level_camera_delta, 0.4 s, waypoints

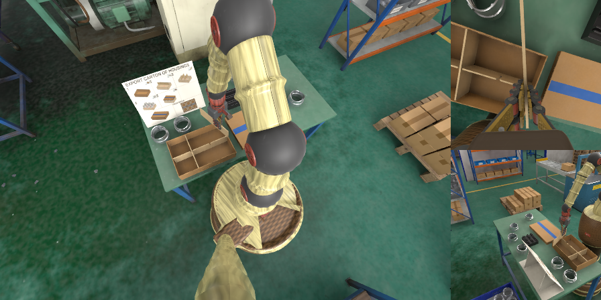R -34 842 509, 1 100 0, 69 -1 72, 4. Base. Camera 1020, 0 92 39, 100 0 0

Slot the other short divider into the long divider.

R464511410500537500496
